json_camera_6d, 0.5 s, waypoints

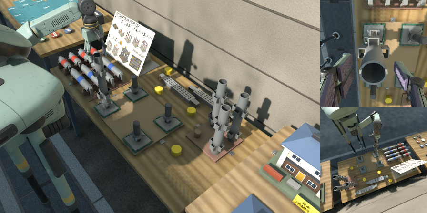R -302 -245 1291, 2 74 67, 77 -43 46, 68. Base. Camera 1770, 0 -72 -69
{"arm": {"position": [-0.302, -0.245, 1.291], "rotation": [-0.633, -0.511, 0.581, 0.774, -0.434, 0.461], "gripper": 0.068}, "base": [0.000, 0.000, 0.000]}

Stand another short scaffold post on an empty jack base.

{"arm": {"position": [-0.298, -0.281, 1.259], "rotation": [-0.633, -0.512, 0.581, 0.774, -0.431, 0.463], "gripper": 0.072}, "base": [0.000, 0.000, 0.000]}
